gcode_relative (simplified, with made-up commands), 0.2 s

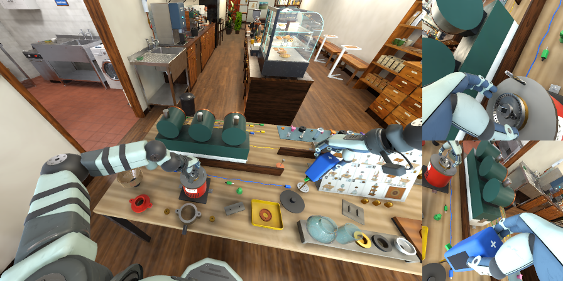R 470 -297 1201, 0 -1 -100, 70 71 0, 35, tips 20 12 104, 19 61 105, 5 58 104, -8 32 49. L 490 165 978, -2 1 -100, -94 34 2, 60, tips 13 -2 105, 20 -75 105, 6 -75 105, -9 -36 47. Base. Head 10 45. Camera 135 13 1565, 69 12 -71, 17 -98 0

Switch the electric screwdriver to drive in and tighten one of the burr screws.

T1 G91 G1 X3.0 Y22.2 Z1.3 A0.0 B0.0 C1.8 S20.0
T2 G91 G1 X0.0 Y-0.5 Z22.2 A0.0 B0.0 C0.0 S78.1
T2 M100 (thumb) 0.0 6.5 0.1
T2 M100 (index) 0.1 -5.2 0.1
T2 M100 (middle) 0.0 -6.8 0.0
T2 M100 (ring) 0.0 1.2 5.4
